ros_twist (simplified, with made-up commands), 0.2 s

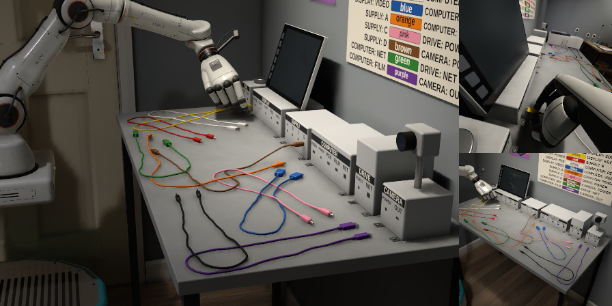R 784 17 825, 42 -6 -90, -11 -99 1, 0, tips 24 53 154, 26 80 156, 9 64 90, -14 61 80, -31 59 72. Base. Camera 262 -1905 1327, 23 92 -31, 97 -24 -1

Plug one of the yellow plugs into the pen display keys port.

twist: {linear: {x: 0.014, y: 0.000, z: 0.000}, angular: {x: 0.00, y: 0.00, z: 0.00}}
gripper: {position: 0.000}
thumb: {thumb_x: 0.000, thumb_y: 0.000, thumb_z: 0.000}
index: {index_x: 0.000, index_y: 0.000, index_z: 0.000}
middle: {middle_x: 0.000, middle_y: 0.000, middle_z: 0.000}
ring: {ring_x: 0.000, ring_y: 0.000, ring_z: 0.000}
little: {little_x: 0.000, little_y: 0.000, little_z: 0.000}
cmd_vel: {linear: {x: 0.000, y: 0.000}, angular: {z: 0.00}}
